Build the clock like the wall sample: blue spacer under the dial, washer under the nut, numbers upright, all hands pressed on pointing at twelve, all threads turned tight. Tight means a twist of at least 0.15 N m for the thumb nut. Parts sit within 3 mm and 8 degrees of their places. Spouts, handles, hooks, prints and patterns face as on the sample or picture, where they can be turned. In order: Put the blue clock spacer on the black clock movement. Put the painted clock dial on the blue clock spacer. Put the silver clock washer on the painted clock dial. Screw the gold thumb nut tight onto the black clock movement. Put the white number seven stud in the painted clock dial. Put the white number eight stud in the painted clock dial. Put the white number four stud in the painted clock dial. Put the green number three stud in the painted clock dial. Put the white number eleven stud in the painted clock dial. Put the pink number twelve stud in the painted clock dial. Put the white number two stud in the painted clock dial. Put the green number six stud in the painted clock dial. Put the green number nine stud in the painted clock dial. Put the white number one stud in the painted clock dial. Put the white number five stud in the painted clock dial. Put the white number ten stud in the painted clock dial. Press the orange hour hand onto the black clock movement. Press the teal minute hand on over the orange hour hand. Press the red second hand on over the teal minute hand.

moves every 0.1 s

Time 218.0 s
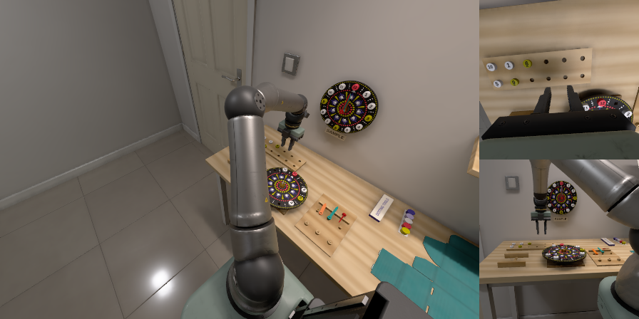C546 R557641415500600500566500425031e502552350

R491515548500500500500
R493520542
R494523533
R496520520
R499515508e500514507
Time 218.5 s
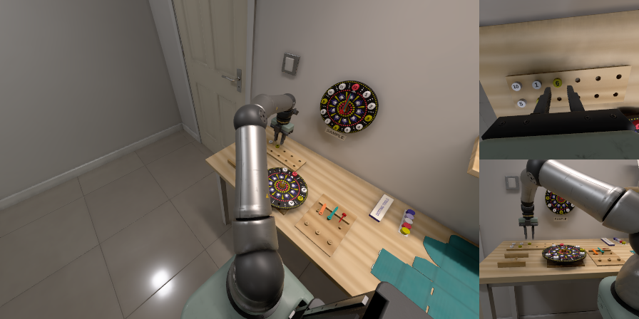C546 R554652435500600500566500425031e507569361

R500509502
R500506500
R500502500
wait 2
R500500500
R500501500
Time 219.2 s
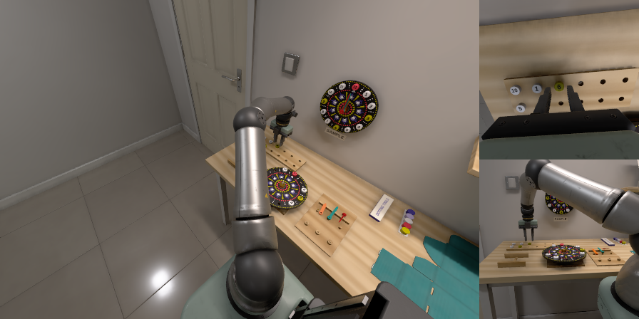C546 R554655436500600500566500425031e507571362

R500505500
R500510500
R500512500
R500510500
R500506500
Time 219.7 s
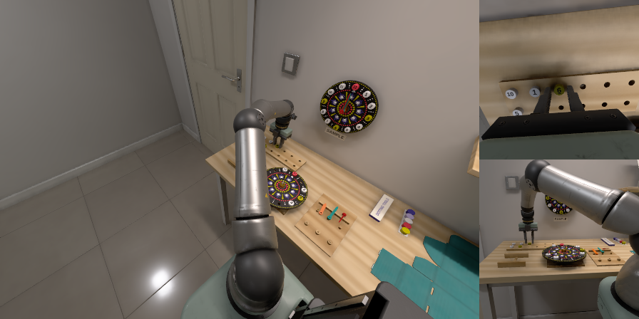C546 R554659436500600500566500425031e507573363

R500503500
hold
R500500500500500500469
hold
hold
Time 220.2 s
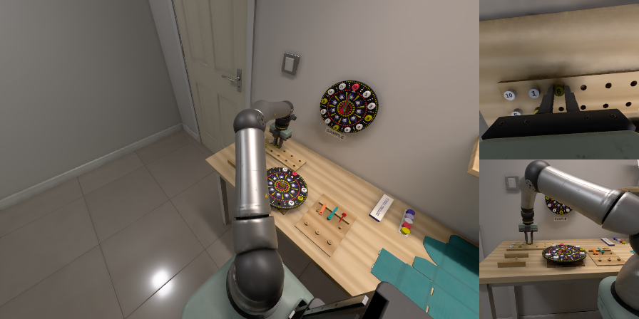C546 R554660436500600500566500425020e507574363

hold
hold
R500496500
R500490499
R499482495
R497476488
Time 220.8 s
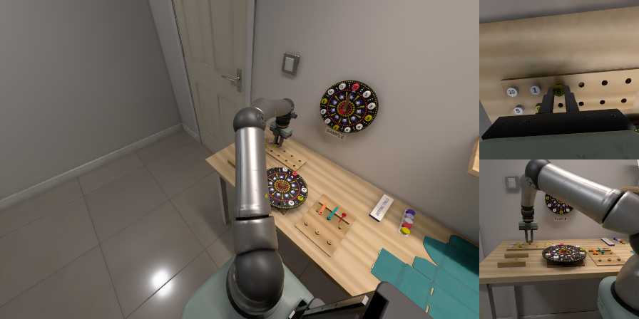C546 R553656435500600500566500425019e506571362

R493474475
R490475463
R488480455
R487485452e480464470
R487489451e481467469
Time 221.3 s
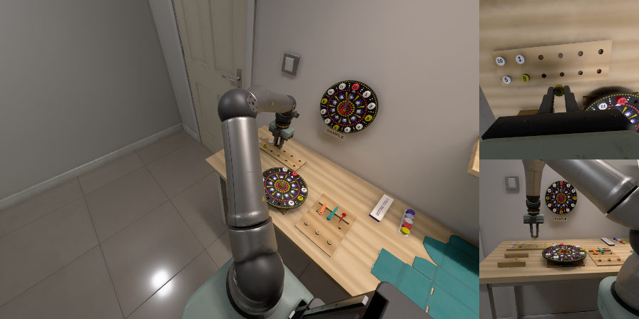C546 R548644415500600501566501425019e496550348

R487491450
R487494450
R486496450
R487498450
R487499450
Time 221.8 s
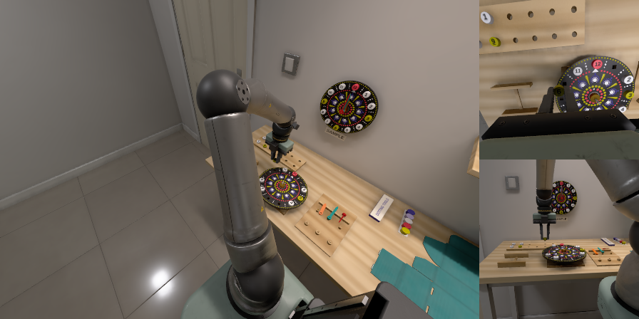C546 R540641387500600501566501425019e491534328

R487501450
R486502450
R486505451e504482462
R487508452e506485465
R489511456
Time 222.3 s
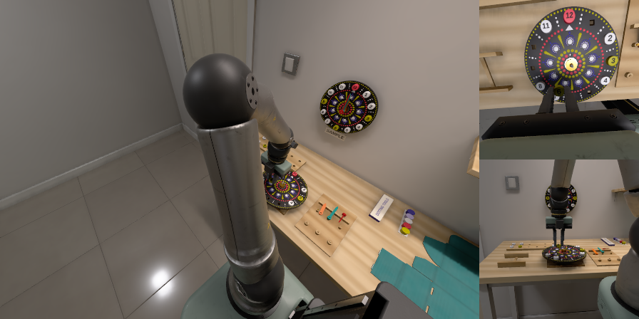C546 R532643360500600501566500425019e493522306

R491513463
R493514477
R497512489
R499508496
R500505499
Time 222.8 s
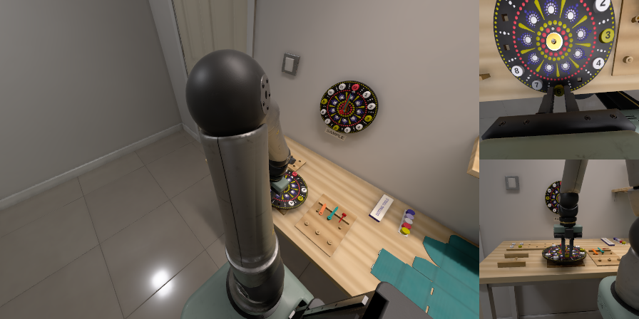C546 R529649348500600500566500425019e495521302

R500503500
hold
hold
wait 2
R500501500499499500500
R500503500
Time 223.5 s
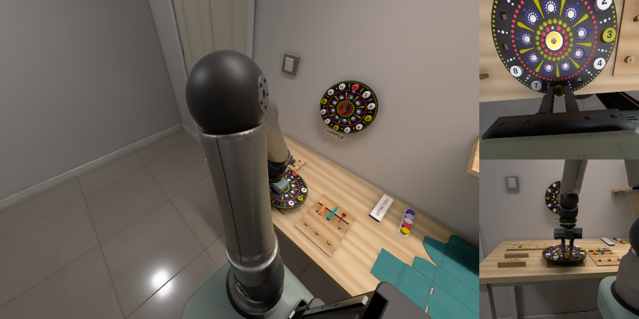C546 R529650348500600500566500425019e494521303

R500505500
R500505500
hold
R501501500500499499500
hold
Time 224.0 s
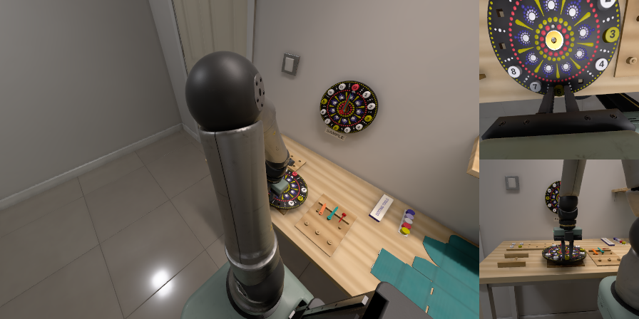C546 R529652348500600499567499426019e494522305

R500501500500500500500
hold
R500504500
R500507500
R500508500
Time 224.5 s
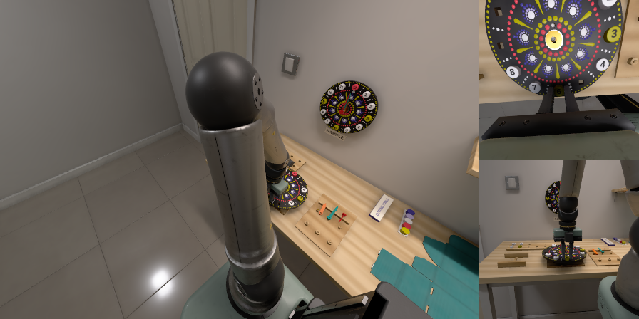C546 R529653348500600499567499426019e494522307

R500508500
hold
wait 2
R500503501
R500501501500500500512
hold
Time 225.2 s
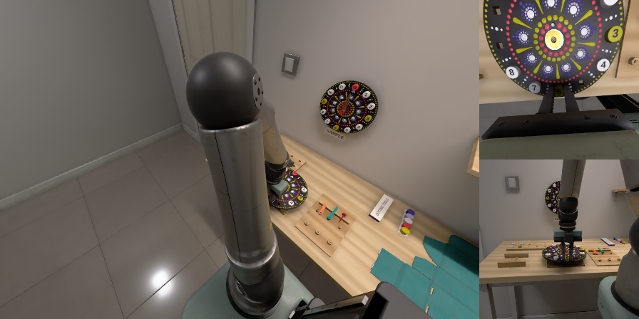C546 R529653348500600499567499426019e494522307

hold
hold
R500498499
R500494500
R500489502
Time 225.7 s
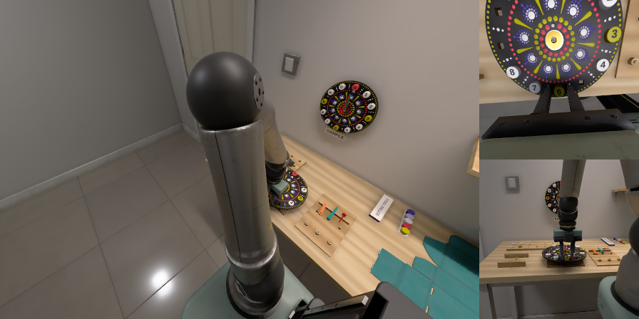C546 R529653348500600499567499426031e494522306

R501485512
R502483525
R502485539
R503488549
R504492554
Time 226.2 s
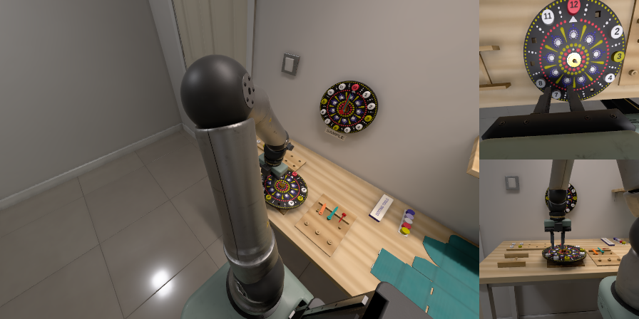C546 R530644365500600499567499426031e490525311

R504495554
R503497554e490524538
R503499554
R503501554
R504502554501501500500
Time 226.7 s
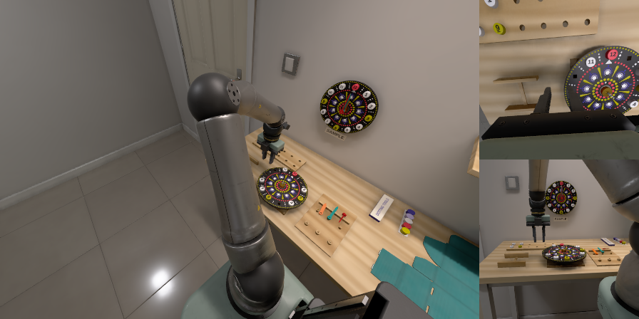C546 R532643395500600499567499426031e486538333

R504504554
R504505554
R504507554
R504510553
R503515548
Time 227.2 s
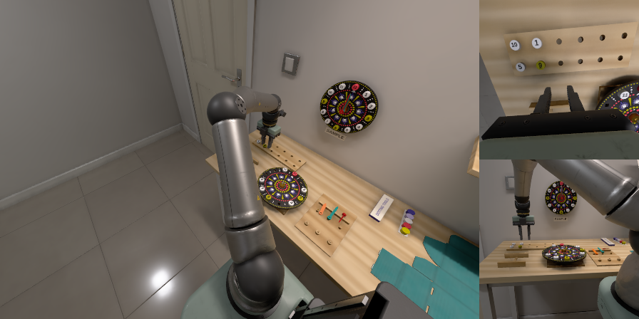C546 R535646425500600499567499425031e492557352

R503518541
R502517526
R501514512
R500508504
R500505501
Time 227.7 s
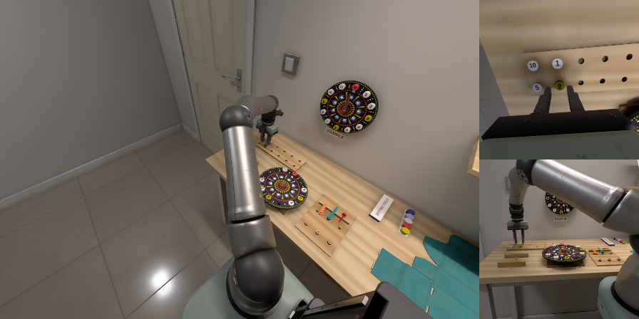C546 R536654437500600499566499425031e497569360

R501502500
R500501500
hold
hold
hold
R500504499
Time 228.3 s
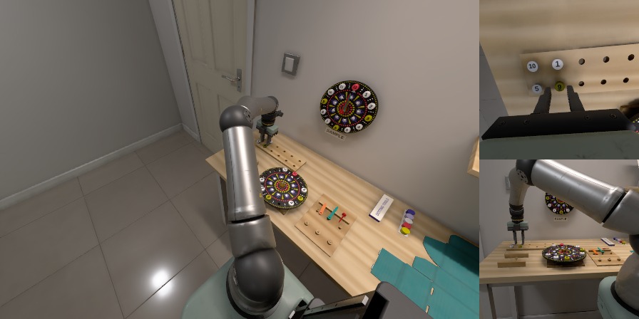C546 R536655437500600500566500425031e497569360

R500509499500501501500
R500512500
R500511500e497506502
R500507500
R500503500
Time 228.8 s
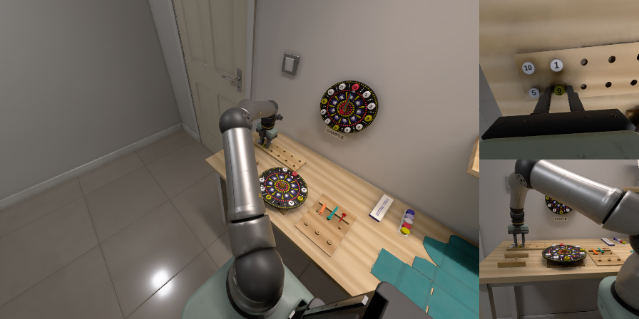C546 R536660437499600500566500425031e496572362

hold
R500500500500499500469
hold
hold
hold
R500499500
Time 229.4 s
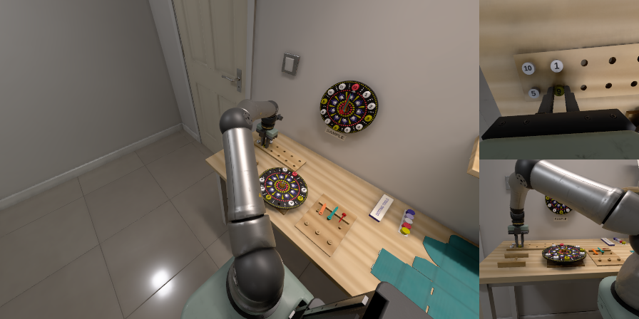C546 R536660437499600500566500425020e496572362

R500495500
R500490499
R499482495
R499476489
R498474475
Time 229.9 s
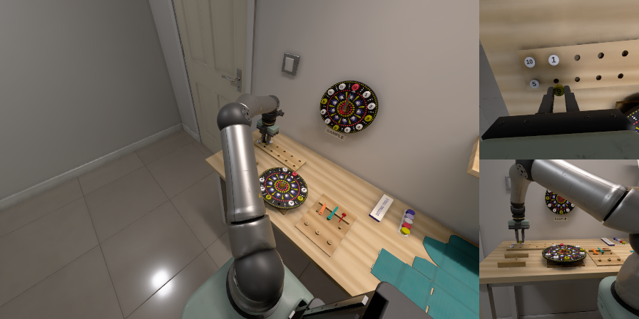C546 R535651433499600500566500425020e495566359

R497477462
R496481454
R497487451
R496492450e487469468
R496496449
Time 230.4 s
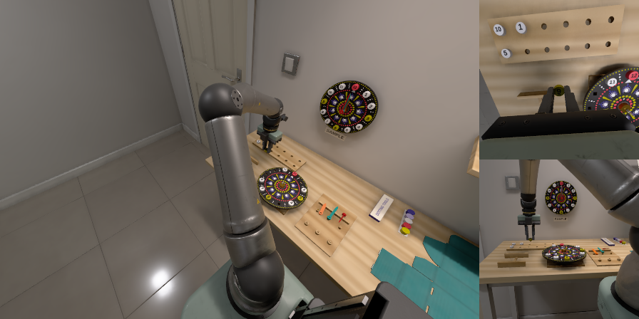C546 R533643407499600500566501425020e488546342

R496500448
R497503449
R496507455
R497511462
R498512475
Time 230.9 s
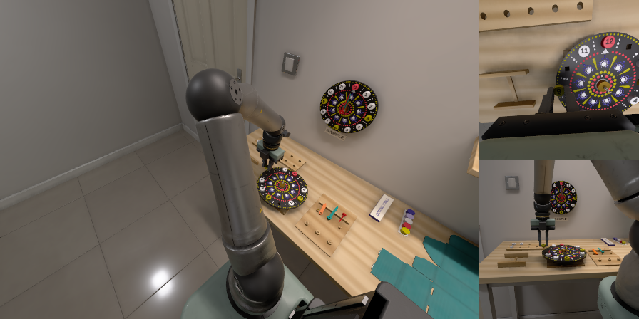C546 R531647383499600500566500425020e487534327

R499510488500500500500
R500508496
R500505499
R500503500
hold
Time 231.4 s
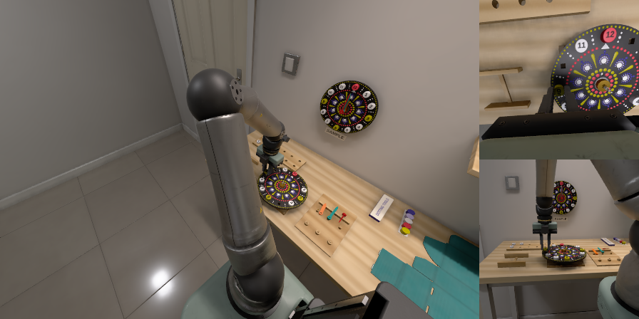C546 R531650381499600500567500425020e487533326

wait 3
R500501500
R500503500499500501500
R500504500
R500504501
hold
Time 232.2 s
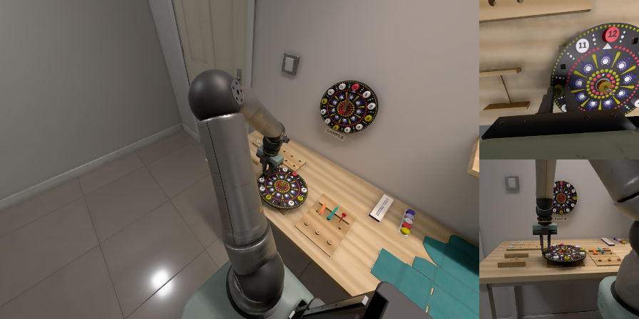C546 R531651381498600499566500425020e488534328

hold
R500500500
hold
R500501500
R500504500
R500507500
R500508500
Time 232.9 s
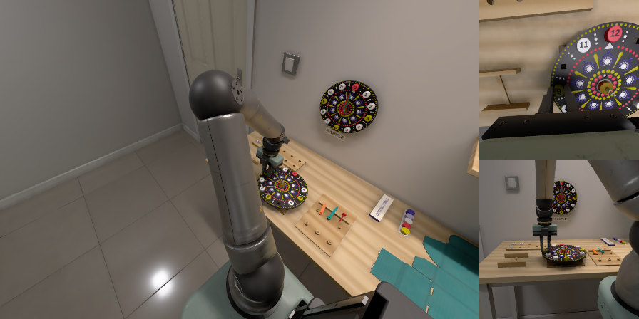C546 R531653381498600499566500425020e488535329

R500507500
R500506500
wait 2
R500503500
R500501500500500500511
R500500500
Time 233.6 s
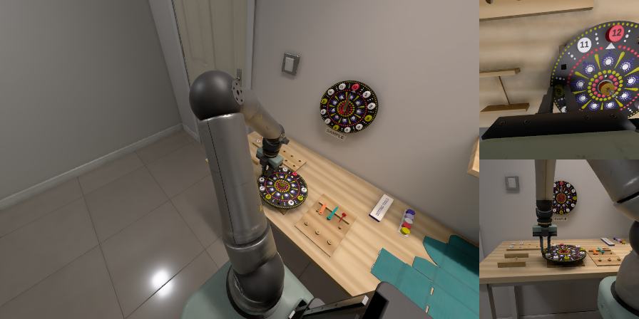C546 R530653381499600499566500425030e488535329

hold
hold
R500499500
R500495500
R501490502
R503485512
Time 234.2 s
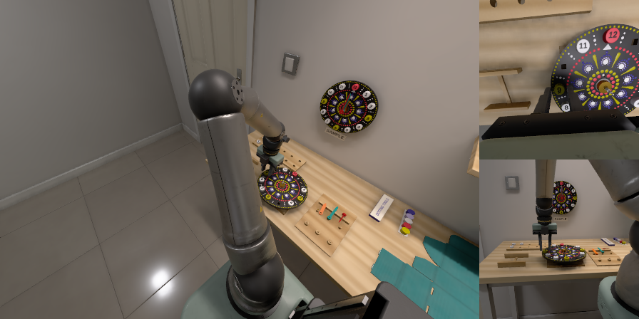C546 R531650382499600499567500425031e488534328

R505483525e497506508
R508486539e498515520
R510490549e502522529
R512495553
R511498554501500499500
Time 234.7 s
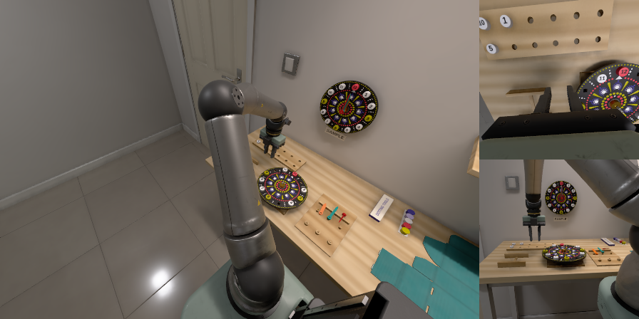C546 R536644406499600499566500425031e489543340

R512500554
R511503554
R512506553
R511509553
R510513548501501500500
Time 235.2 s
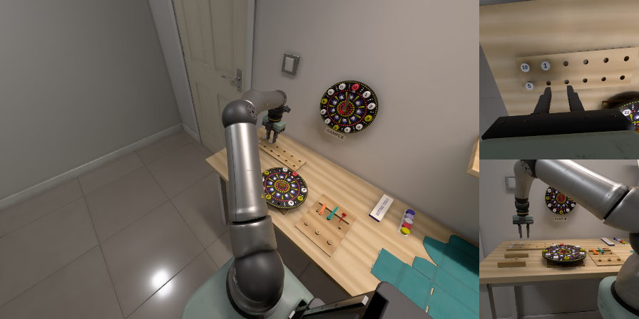C546 R543647435500600499566499425031e499563358

R509517541
R506517527
R503515513
R500509504
R500506501
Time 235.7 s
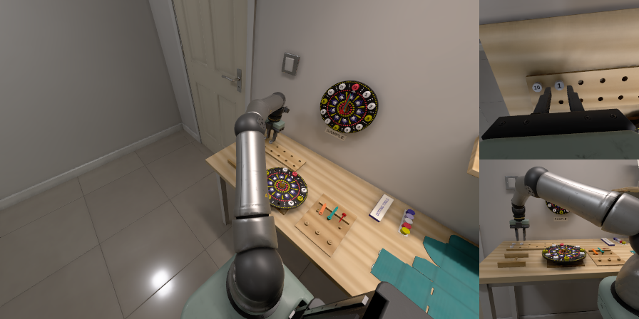C546 R545654445500600499566500425031e507578365

hold
R500501500
hold
hold
R501505500
R501510501
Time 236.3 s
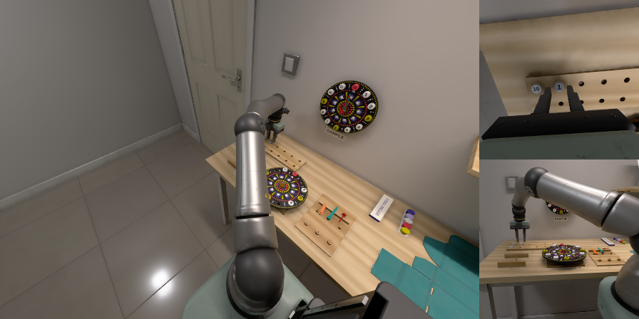C546 R545656445500600500566500425031e507578365

R500512501
R500510500
R500506500
R500503500
hold
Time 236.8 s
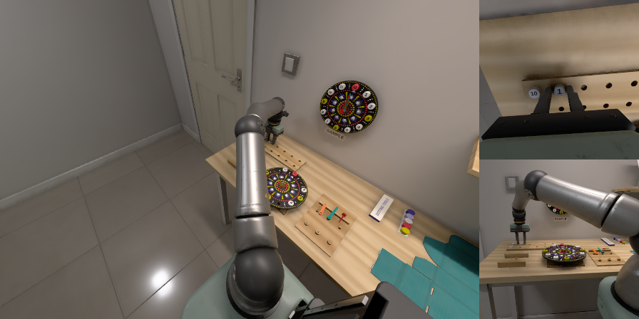C546 R545660445500600500566500425031e507581366

hold
R500499500500500500469
hold
hold
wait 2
R500496500
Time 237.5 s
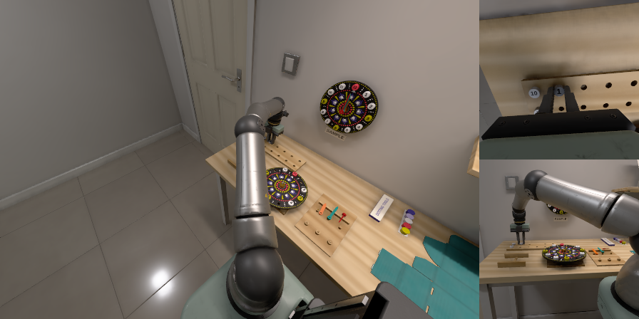C546 R545660445500600500566500425020e507580366

R501490499
R502481495e495489495
R503475489
R507473476
R512474463
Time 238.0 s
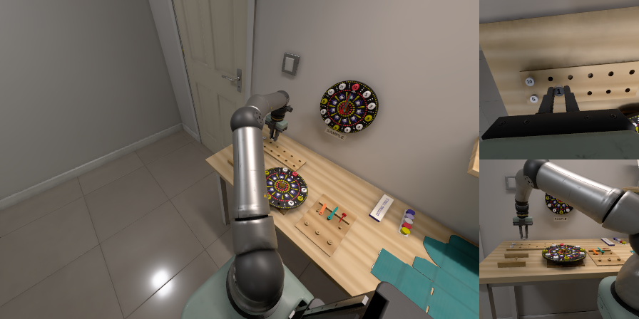C546 R548648437500600500566500425020e505571362

R514479455
R515485453
R516489451
R515492450e494470476
R515495450e496473477
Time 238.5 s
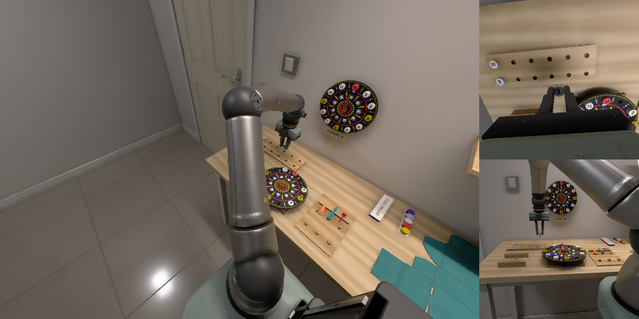C546 R556641410499600500566501425020e501550348

R516497450500499500500e500475477
R517499450e503477477
R516502450
R516504450
R515507451
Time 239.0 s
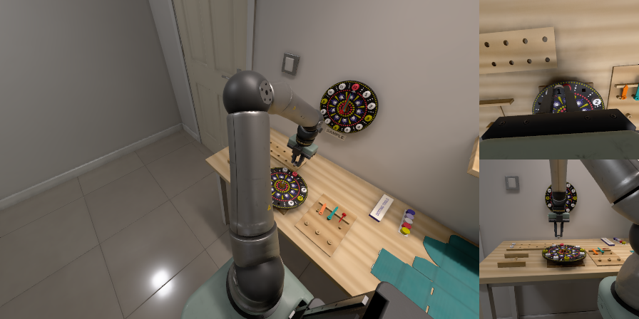C546 R564642382499600501567501425020e503537336

R514511456
R512514464
R508514477
R504512489
R501509496
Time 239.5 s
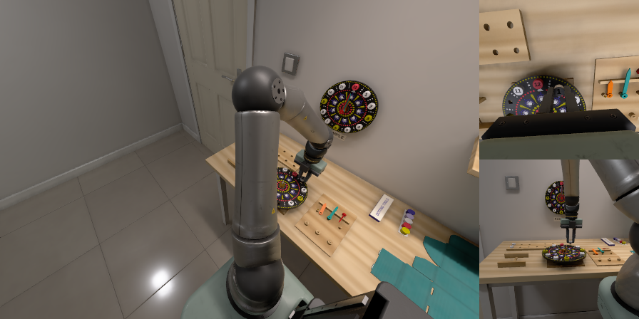C546 R569649368500600500567501425020e507534332

R500506499
hold
R500501501
hold
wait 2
R500502499499501501500
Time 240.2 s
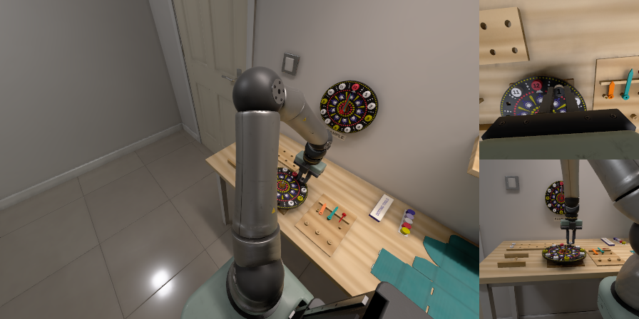C546 R569650368500600500567501425020e508535333

R499503499498501502500
R499504500
R500505500
hold
hold
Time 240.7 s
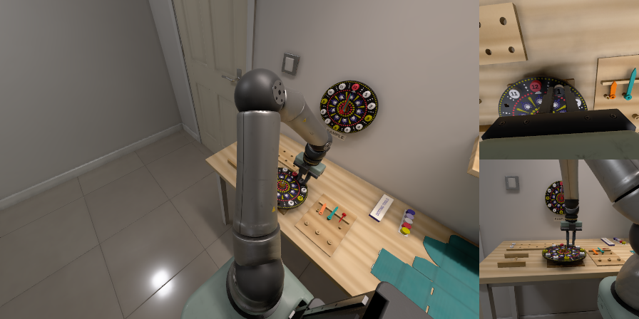C546 R568652368498600499566501425020e509536334

hold
R500504500
R500507500
R500508500499500500500
R500508500
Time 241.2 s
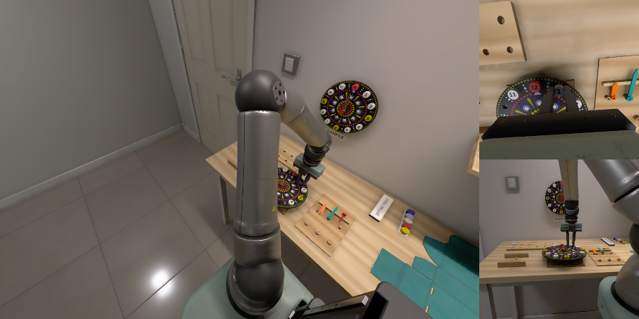C546 R568653368498600498566500425020e509537335

hold
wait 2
R500503500
R500501500500500500511
R500500500
hold
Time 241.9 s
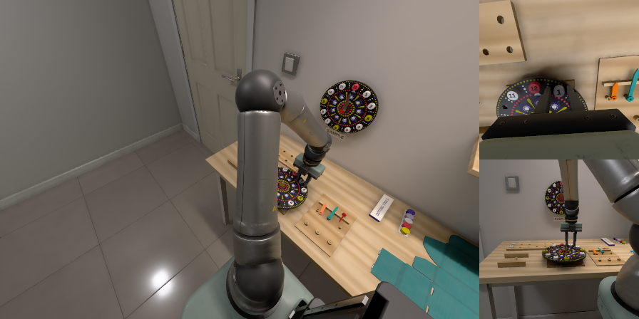C546 R568653368497600498566500425031e509537335

hold
R500499500
R500495500
R499489501
R497481505
R494474512
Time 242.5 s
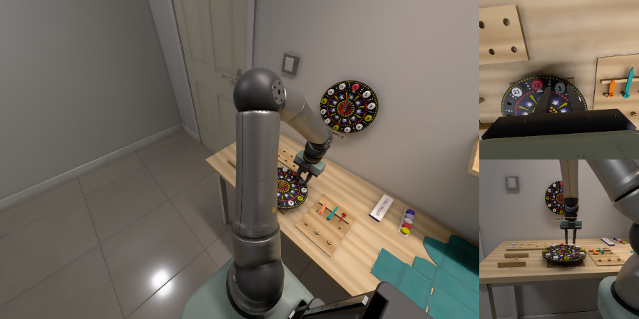C546 R568649369498600498566500425031e508535333

R488472524e484497495
R481473535
R477479542500500499500
R476485544
R475491545
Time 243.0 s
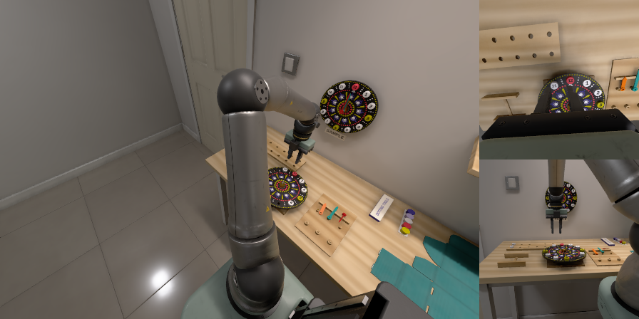C546 R558635388499600498566500425031e499536334

R475494546
R475497547501500500500
R475500547e490521521
R475503547e491525523
R475506547
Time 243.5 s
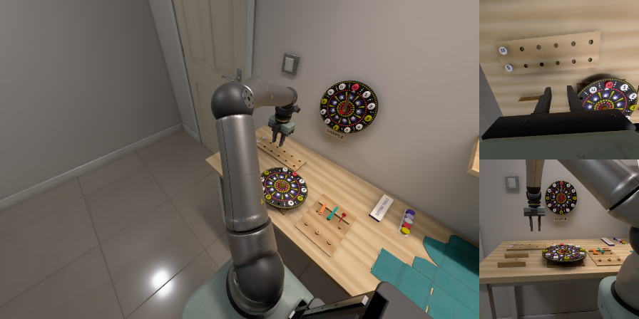C546 R544634415499600499566500425031e495548345

R476509545501500499500
R476512545
R476517544
R479523541
R483529533
